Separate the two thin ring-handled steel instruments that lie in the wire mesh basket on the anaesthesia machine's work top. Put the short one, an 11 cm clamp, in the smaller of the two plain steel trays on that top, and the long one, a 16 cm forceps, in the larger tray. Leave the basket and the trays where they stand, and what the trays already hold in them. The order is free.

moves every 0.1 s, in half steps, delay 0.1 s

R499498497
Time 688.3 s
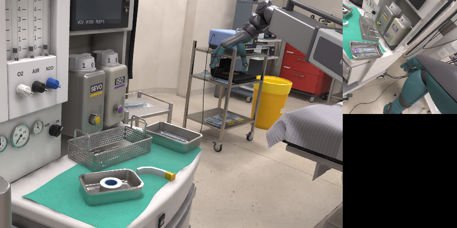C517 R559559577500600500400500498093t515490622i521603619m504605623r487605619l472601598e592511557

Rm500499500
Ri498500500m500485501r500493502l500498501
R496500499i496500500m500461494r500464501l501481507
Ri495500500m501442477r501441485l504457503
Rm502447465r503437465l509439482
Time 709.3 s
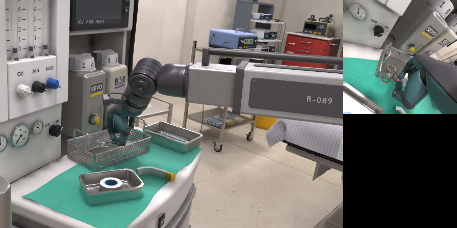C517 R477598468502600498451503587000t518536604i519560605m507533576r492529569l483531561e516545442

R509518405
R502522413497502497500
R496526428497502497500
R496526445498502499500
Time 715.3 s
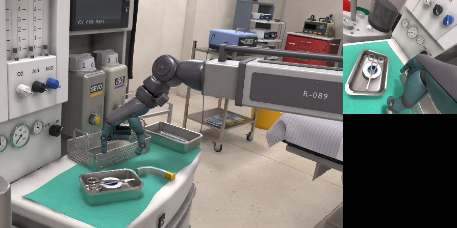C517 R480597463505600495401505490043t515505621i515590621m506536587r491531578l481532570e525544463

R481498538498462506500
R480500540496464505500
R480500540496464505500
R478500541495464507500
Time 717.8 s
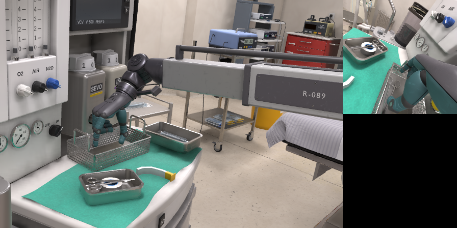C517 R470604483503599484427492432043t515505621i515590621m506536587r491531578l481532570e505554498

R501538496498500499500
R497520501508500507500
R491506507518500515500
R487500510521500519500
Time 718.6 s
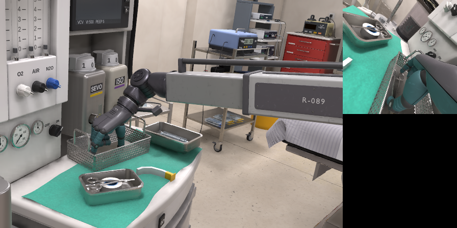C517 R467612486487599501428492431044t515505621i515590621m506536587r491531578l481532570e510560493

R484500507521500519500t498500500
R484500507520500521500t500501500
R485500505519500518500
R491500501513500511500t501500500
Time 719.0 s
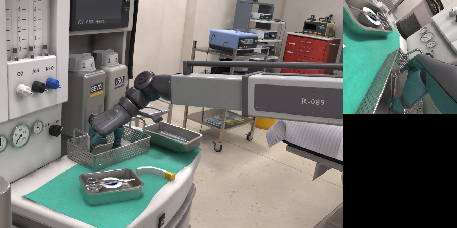C517 R463612488475596514429492430044t514505621i515590621m506536587r491531578l481532570e512561489

R496498499
hold
hold
hold
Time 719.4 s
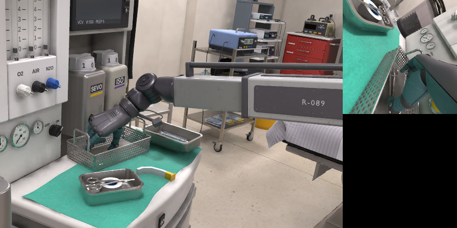C517 R462612489470593519430492429043t515505621i515590621m506536587r491531578l481532570e514561487

R501498503500516500500t500503496i500497495
R504498506498532499500t500507490i500493490
R507498505499536497500t501510487i501491485
R506496507499534497500t501511489i501490488
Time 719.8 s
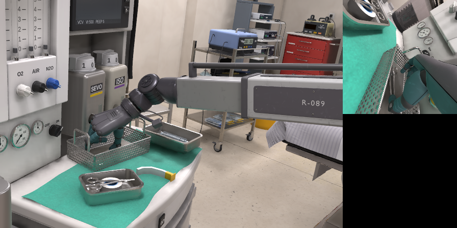C517 R463612489474594523420492441036t515510615i515584615m506536587r491531578l481532570e515561484

R506496507498532499500t502510492i502490493
R504498506498532499500t501510495i501489497
R502500505497532497500t501510497i501490499
R502500505495530496500t500504499i500495500
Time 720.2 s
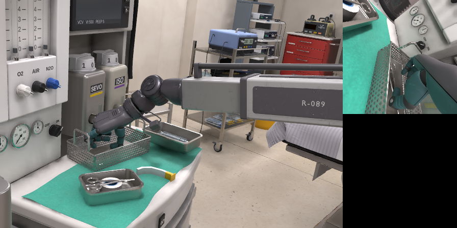C517 R465611491482595527408493462017t517522605i517572605m506536587r491531578l481532570e518560479

R503502503493530497500t500503500i500495500
R501502503491530496500i500497500
R499504502489530496500t500502500
R497504501488530498500t500503500
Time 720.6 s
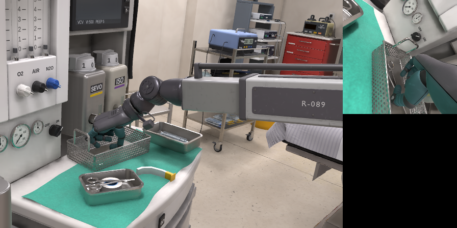C517 R466612492490597524401494485010t517527604i518566605m506536587r491531578l481532570e518559475

R497504501488530498500t501502499i501497499m500500499r500500499l501500500
R497504501486530499500t501500500i500500499m500500501r500499500
R496506499483530500500t500501500i500501500m500500501r500499500l501501501
R496508499480528501500i500501500m500500501r500499500
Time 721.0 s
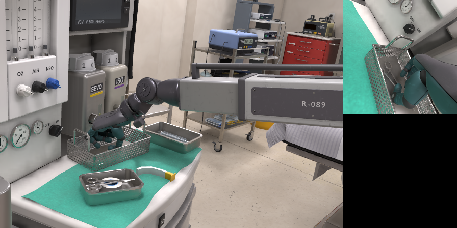C517 R465613492496599515400495508007t518529604i518565605m506536587r491531578l482532570e516559473

R496508499480528503500r500500499
R496508500480526503500r500500499
R498506499489516502500
R500502500
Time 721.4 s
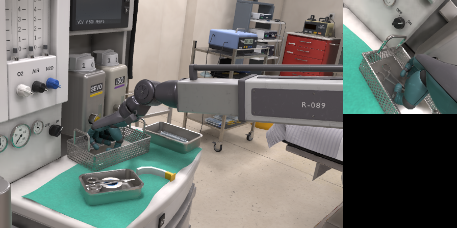C517 R465614491496600501404496528006t517530604i518566605m506536587r491531579l482532571e515560474

hold
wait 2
R497506501
R497510501499498497500
R497512501
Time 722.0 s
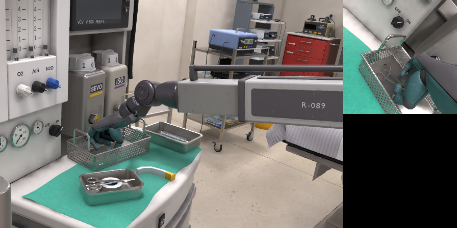C517 R465615491496600501404496529006t517530604i518566605m506536587r491531579l482532571e515561474

R499510502
R500510500500498500500
R498510499
R498508499
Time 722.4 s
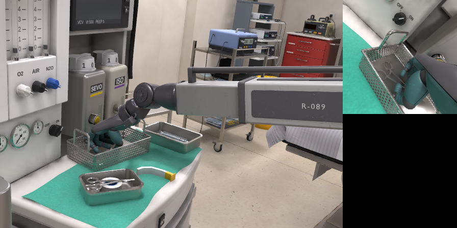C517 R465617491497600501404497528006t517530604i518566605m506536587r491531579l482532571e515563475

R498506499
R498500499
hold
Rt501499500
hold
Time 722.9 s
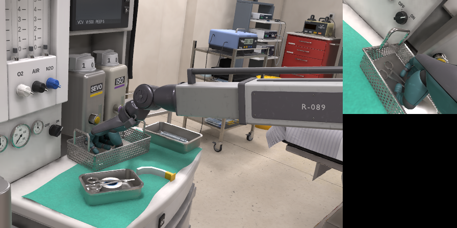C517 R465618491497600501404497528006t517530604i518566605m506536587r491531579l482532571e514563475

hold
hold
hold
Rt500502500i500498500
Rt499505500i500496500
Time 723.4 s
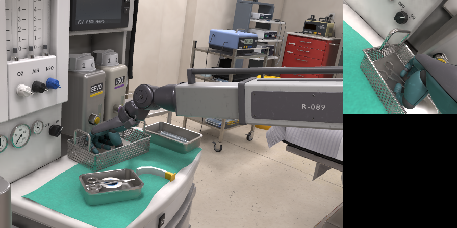C517 R465618491497600501404497528007t518529604i518566605m506536587r491531579l482532571e514563475

Ri500496500
Rt500504500i501495499
Ri500495499
Rt500498499i500499499m500500499
R500502500t500500499i500498499m500499497r500499497l501499498
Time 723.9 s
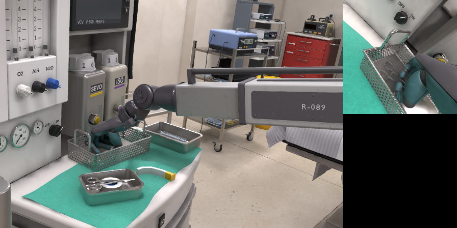C517 R465618491497600501404497528000t517534604i519560604m506536587r491531579l482532571e514563475

R500504500i500499499m500498496r500499496l501499496
Rt500502499i500497499m500498496
Rm500498496r500499496l501499496
Rm500498496r500499496l501500497
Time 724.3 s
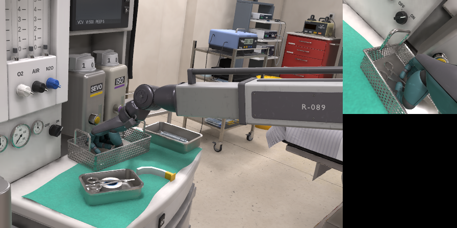C517 R465618491497600501404497528000t517533603i519560603m506534583r491530575l482531567e515563475

Rt500502499m500499496r500499496l501500497
Rr500499496
hold
Rm500500498r500500497
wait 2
R497502501
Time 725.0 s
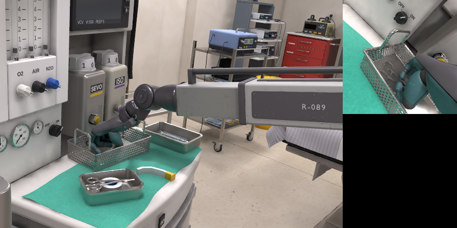C517 R465618491497600501404497528000t518534604i519559603m507533578r492529570l483531563e515563475

R497498501
R498496499
R498490499t500502499i501496499l501500500
R500482500
R501472503
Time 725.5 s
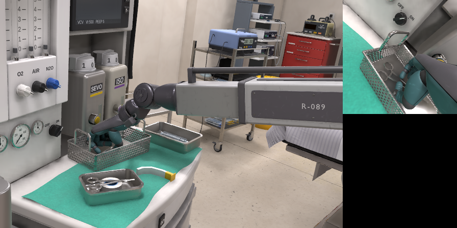C517 R465617491497600501404497528000t518534604i519560604m507533577r492529570l483531562e514562475

R501458503
R501446503
R501436503
R500430500
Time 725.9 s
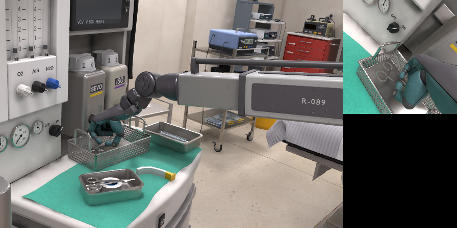C517 R465606492497600501404497528000t518535604i519559605m507533577r492529570l483531562e515552475

R500428500
R503428503
R518434514501492498500
R535444526503482499500
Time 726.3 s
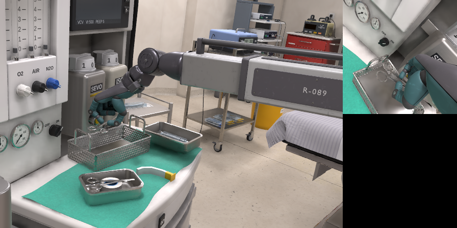C517 R466592492497600501404497528000t518535604i519559605m507533577r492529570l483531562e516541475

R552466542503474499500
R568490550501468498500
R573500554503464497500
R573504556503464497500
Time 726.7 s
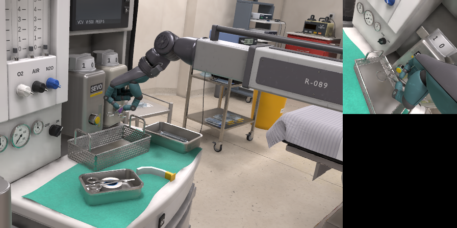C517 R477584500497600502401497510000t518535604i519559605m507533577r492529570l483531562e526535486

R573508556503466497500
R573512554503466499500
R573516554503464499500
R573518554503464497500
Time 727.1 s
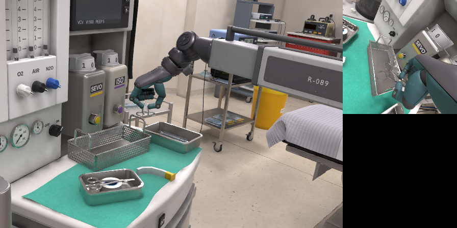C517 R493586512497600504401498483000t518535604i519559605m507533577r492529570l483531562e538536501

R571522554503464497500
R571528554503466497500
R563536548501470496500
R551542539500474496500
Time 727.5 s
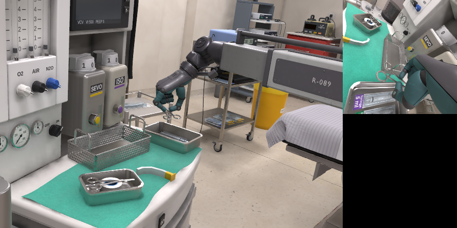C517 R510590524496600505410499457000t518535604i519559605m507533577r492529570l483531562e549539517

R531548525496484494500
R513548511494492493500
R501540503495498496500
R498528499497500497500
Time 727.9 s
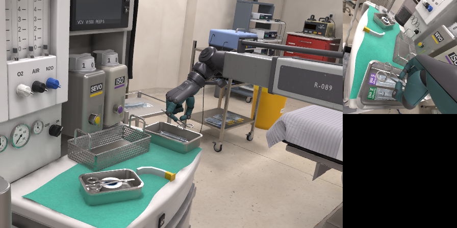C517 R518600530498600502416500446000t518535604i519559605m507533577r492529570l483531562e552547526

R498514499
hold
hold
hold
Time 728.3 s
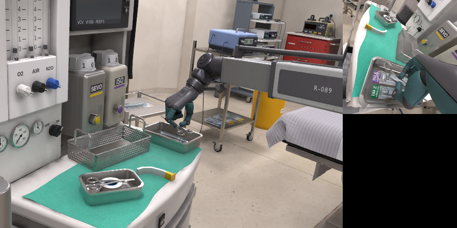C517 R518604530500600501416500445000t518535604i519559605m507533577r492529570l483531562e552551527

hold
R497506497
R498514495498498499500
R500522494
R500528496500498500500
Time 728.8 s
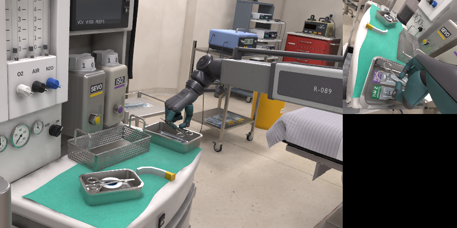C517 R518607529500600500417500445000t518535604i519559605m507533577r492529570l483531562e551553527

R500526496500498500500
R497522497
R498516499
R498512499
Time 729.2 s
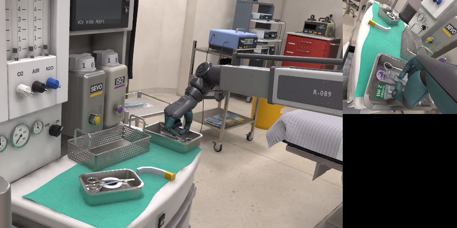C517 R518612529500600500417500444000t518535604i519559605m507533577r492529570l483531562e551557527

R498508499
hold
hold
hold
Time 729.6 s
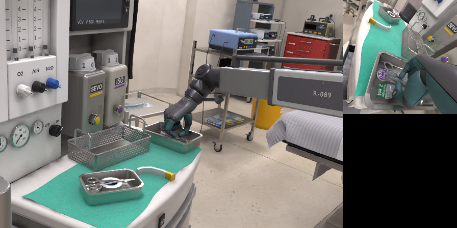C517 R518613529500600500417500444000t518535604i519559605m507533577r492529570l483531562e551558527

Rt500501500i500498499
Rt500499500i500499500r500500501
Ri500501500r500501500
Rr500500499
Rt500499500i500502501r500500499
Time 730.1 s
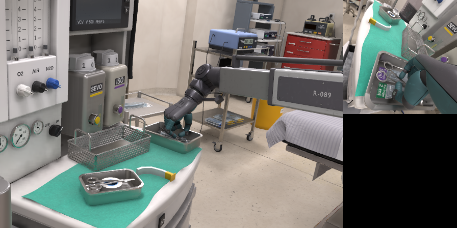C517 R518613529500600500417500444000t518534604i519559605m507533577r492529571l483531562e551558527

Rt500498500i500502501
Rt500496501i499504501
Rt500497500
Ri499504500m500501502r500500501l500500502
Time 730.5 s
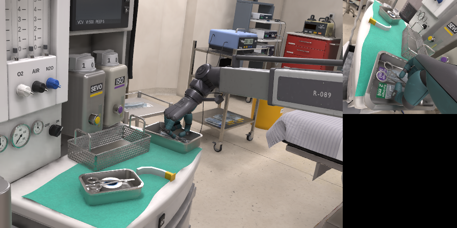C517 R518613529500600500417500444000t518532604i519562606m506533577r492529571l483531562e551558527

Rm500501503r500501503l500500504
Ri500501499l500500505
Rm500501503r499501503l500500504
Rm500501503r499501503l500500503
Rm500501503r499501503
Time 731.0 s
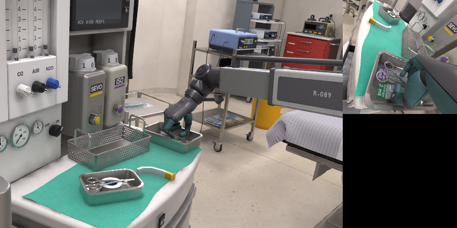C517 R518613529500600500417500444005t518530604i518565605m507534581r492530575l483531566e551558527

Rm500501503l500501502
R498494499t500497500i499503501m500501503l500501502
R498482499t500496500m500501503r500500501
R499470497i499503500l500501502
R499460497m500501502
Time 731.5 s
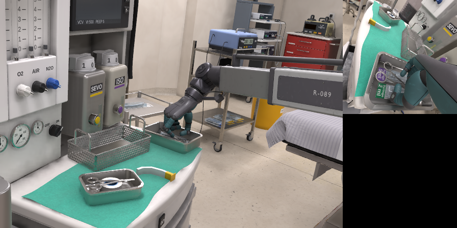C517 R518611529500600500417500444009t518528604i518567606m507536585r491531578l482531569e551557527

R501446498
R503432497502504501500
R512422492504510501500
R522416487504518501500
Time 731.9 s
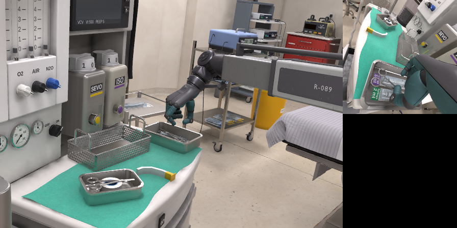C517 R518600529500600500417500445012t518526604i517569605m507537587r491531579l482532570e552547526

R529418486506522502500
R530424484506522502500
R525436486506518502500
R517454489504512501500
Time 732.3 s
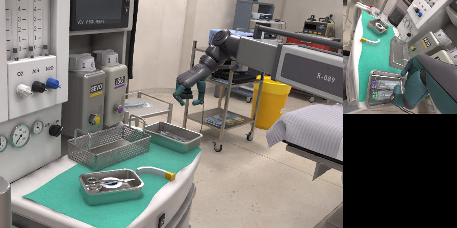C517 R524582526498600505409500458012t518526604i517569605m507537587r491531579l482532570e561532518

R508474495502508501500
hold
hold
hold
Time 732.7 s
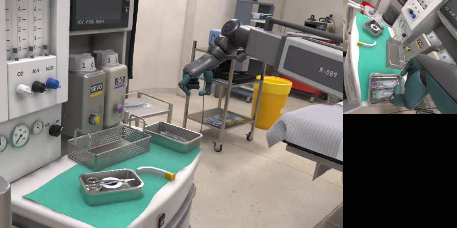C517 R527575525498600507407500464012t518526604i517569605m507537587r491531579l482532570e565526514

R499500497
hold
hold
hold
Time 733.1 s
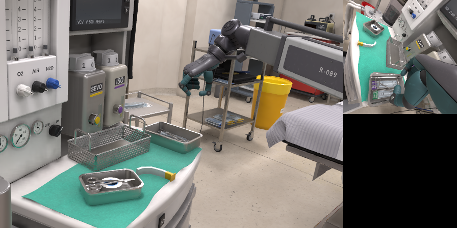C517 R527575525498600507407500464012t518526604i517569605m507537587r491531579l482532570e565526514

hold
hold
hold
hold
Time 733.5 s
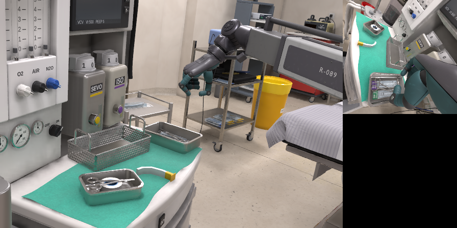C517 R527575525498600507407500464012t518526604i517569605m507537587r491531579l482532570e565526514

hold
hold
